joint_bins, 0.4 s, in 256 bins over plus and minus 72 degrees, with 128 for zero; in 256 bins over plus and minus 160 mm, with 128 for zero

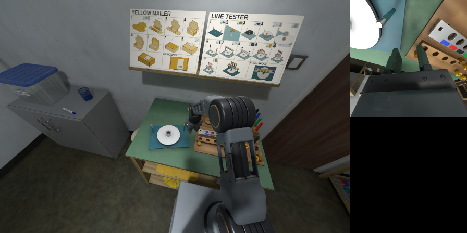R joints -21 42 96 1 42 -17, 512 178 103, -1 1 -100, 61 -79 -1, 38. Torso joints 548. Base. Camera 17 184 774, 65 15 -74, 22 -98 0

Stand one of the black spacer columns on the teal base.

148 125 133 128 126 108 102 128 128 128 128
